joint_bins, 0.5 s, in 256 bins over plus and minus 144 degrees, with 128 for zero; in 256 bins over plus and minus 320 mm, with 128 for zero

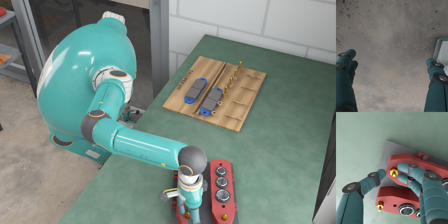R joints 109 129 -82 70 107 -96 -135, 298 -719 919, 0 0 -100, -22 97 0, 21, tips 0 -20 146, 12 18 146, -12 18 147. L joints 11 38 -45 66 -164 26 -46, 85 353 217, 0 0 -100, 0 -100 0, 126, tips 0 75 145, 12 -74 147, -12 -74 147. Torso joints 308. Base. Camera 191 -1252 1812, 7 73 -68, 100 -10 0

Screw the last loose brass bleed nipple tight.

128 128 128 128 128 128 130 2 128 131 128 128 125 128 128 124 128 128 128 128 128 128 128 128 255 128 128 128 128 128 128 128 128 128 128 128 128 128
